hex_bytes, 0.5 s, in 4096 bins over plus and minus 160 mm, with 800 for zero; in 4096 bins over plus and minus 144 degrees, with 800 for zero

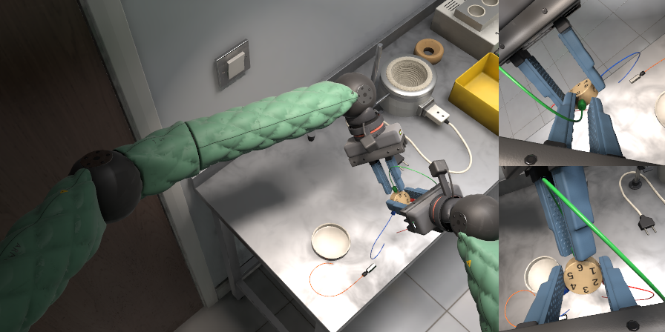R 253 1000 536, -40 70 59, 82 0 57, 39. L 238 984 558, 41 70 -58, -85 53 5, 15. Camera 1190, -5 85 53, 100 6 0

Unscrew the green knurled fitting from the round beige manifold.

7FF8007FF800800800BB77F97FE7FB802804894FED
